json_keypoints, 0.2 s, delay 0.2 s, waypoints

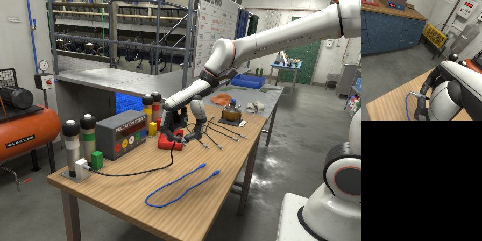R 496 69 217, -15 12 -98, 86 50 -7, 0, tips 23 52 154, 26 79 156, 9 64 89, -15 61 79, -31 60 72. Base. Camera 233 664 531, 39 -85 -35, -89 -44 8
{"arm": {"points": [514.2, 54.4, 335.1, 487.7, 64.1, 218.0, 504.9, 74.2, 216.7], "thumb": [23.5, 52.2, 153.5], "index": [26.1, 78.7, 155.8], "middle": [9.1, 64.1, 88.7], "ring": [-14.5, 60.5, 79.4], "little": [-31.3, 59.5, 72.1]}, "base": [0.0, 0.0, 0.000]}

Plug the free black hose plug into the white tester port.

{"arm": {"points": [571.9, -4.1, 388.9, 558.6, 8.9, 269.9, 578.6, 9.2, 269.4], "thumb": [29.2, 78.9, 137.7], "index": [31.1, 53.8, 138.9], "middle": [9.2, 63.5, 89.0], "ring": [-14.8, 60.4, 79.6], "little": [-30.5, 59.0, 72.5]}, "base": [0.3, -0.4, 0.000]}
